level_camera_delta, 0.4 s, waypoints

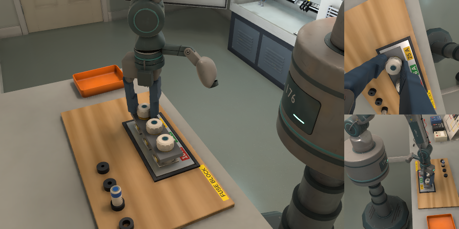R -49 489 671, 1 100 2, 97 0 -22, 37. Camera 566, 0 60 80, 100 0 0

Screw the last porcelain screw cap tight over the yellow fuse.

R489500487499603502490
